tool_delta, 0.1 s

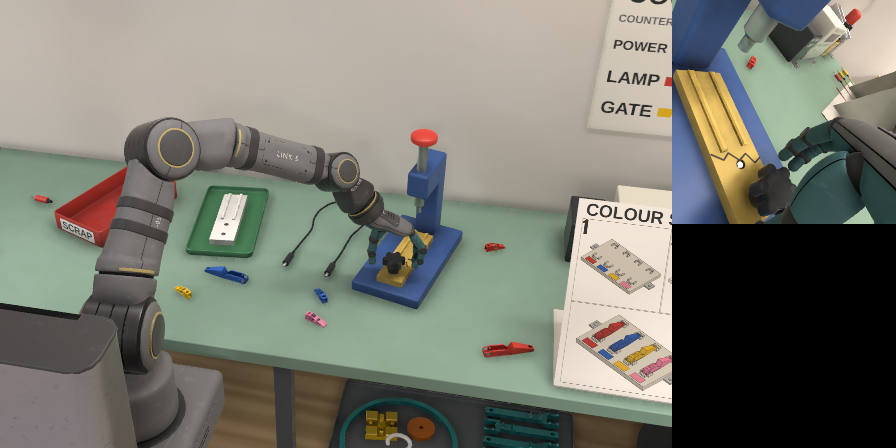R 113 945 1237, 0 100 0, 100 0 -2, 62, tips 13 2 105, 18 77 105, 3 76 105. Base. Camera 1010, 1 58 82, 100 -1 0

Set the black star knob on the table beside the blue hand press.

R500500500500500532492t500504500i500495500m500495500 B500500500
